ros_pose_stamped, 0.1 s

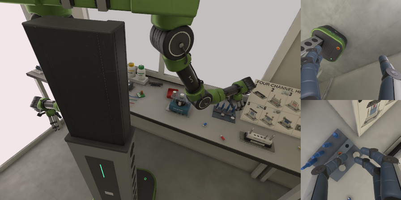R 452 -701 944, 2 -29 -96, -80 -58 16, 21, tips 0 -16 145, 12 30 146, -12 14 146. L 195 548 764, -4 -24 -97, 87 47 -15, 126, tips 0 75 145, 12 -74 147, -12 -74 147. Base. Camera -487 -251 1663, 77 13 -63, 19 -98 4
right_pose: {position: {x: 0.4521, y: -0.7010, z: 0.9444}, orientation: {x: 0.886, y: -0.441, z: 0.072, w: 0.127}}
right_gripper: {position: 0.0205}
right_thumb: {thumb_x: 0.0000, thumb_y: -0.0157, thumb_z: 0.1451}
right_index: {index_x: 0.0115, index_y: 0.0296, index_z: 0.1464}
right_middle: {middle_x: -0.0115, middle_y: 0.0142, middle_z: 0.1462}
left_pose: {position: {x: 0.1954, y: 0.5484, z: 0.7640}, orientation: {x: 0.500, y: 0.857, z: -0.115, w: 0.044}}
left_gripper: {position: 0.1261}
left_thumb: {thumb_x: 0.0000, thumb_y: 0.0752, thumb_z: 0.1454}
left_index: {index_x: 0.0115, index_y: -0.0741, index_z: 0.1465}
left_middle: {middle_x: -0.0115, middle_y: -0.0741, middle_z: 0.1465}
base: {forward: 0.0000, left: 0.0000, turn_left: 0.000}

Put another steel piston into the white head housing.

right_pose: {position: {x: 0.4757, y: -0.6832, z: 0.9386}, orientation: {x: 0.906, y: -0.407, z: 0.067, w: 0.095}}
right_gripper: {position: 0.0209}
right_thumb: {thumb_x: 0.0000, thumb_y: -0.0152, thumb_z: 0.1445}
right_index: {index_x: 0.0115, index_y: 0.0298, index_z: 0.1464}
right_middle: {middle_x: -0.0115, middle_y: 0.0138, middle_z: 0.1456}
left_pose: {position: {x: 0.1954, y: 0.5482, z: 0.7642}, orientation: {x: 0.500, y: 0.857, z: -0.114, w: 0.045}}
base: {forward: 0.0000, left: 0.0001, turn_left: 0.000}
